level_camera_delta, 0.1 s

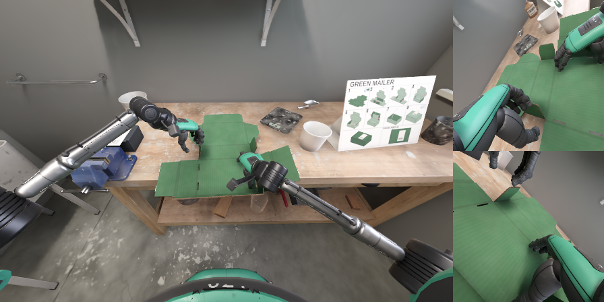R 71 485 358, 0 97 23, -30 -22 93, 96, tips 14 -14 121, 21 105 124, 4 105 126, -13 107 122, -28 104 102. L -127 398 416, 1 100 0, -71 1 -71, 40, tips 15 -19 124, 21 -75 126, 4 -75 125, -12 -75 122, -27 -77 109. Base. Head 0 43. Camera 504, 0 71 70, 100 0 0

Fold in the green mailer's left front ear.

R502513502500501500494t505508502i500501500m499493502l500500500 L487489459500488499501t500500500i500500500m500499500r500500500l500500500 B500500500
